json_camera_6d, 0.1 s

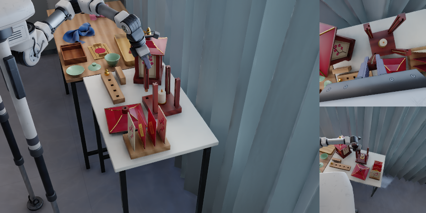R -56 -192 1596, 28 66 70, 38 59 -71, 19. Camera 1090, 1 -77 -63
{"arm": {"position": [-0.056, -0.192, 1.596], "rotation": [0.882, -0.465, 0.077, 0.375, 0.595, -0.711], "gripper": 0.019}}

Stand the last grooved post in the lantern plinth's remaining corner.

{"arm": {"position": [-0.054, -0.184, 1.602], "rotation": [0.881, -0.467, 0.074, 0.375, 0.594, -0.712], "gripper": 0.000}}
